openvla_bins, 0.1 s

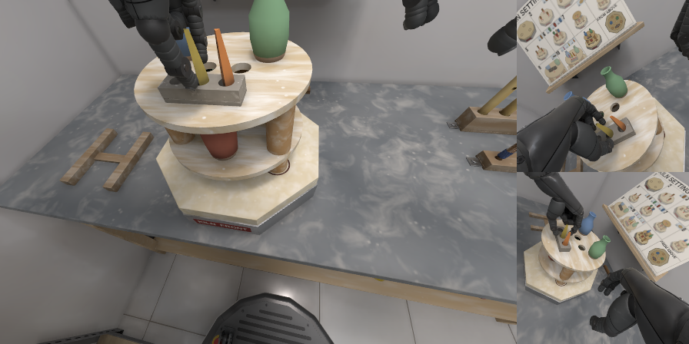R 155 -117 138, 6 56 83, -50 -70 51, 46, tips 15 17 125, 24 77 125, 7 78 125, -10 40 66, -22 39 60. L -68 -116 195, 15 48 86, -10 88 -47, 16, tips 15 -25 125, 15 -69 126, 6 -44 74, -10 -40 66, -21 -39 59. Base. Camera 362, -7 -56 -83

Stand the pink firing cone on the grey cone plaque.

128 128 128 128 128 128 122 128 128 128 128 128 128 128 128 128 128 128 128 128 128 128 127 124 121 128 128 128 44 128 128 128 128 128 128 128 128 128 128 128 128 128 128 128 128 128 128
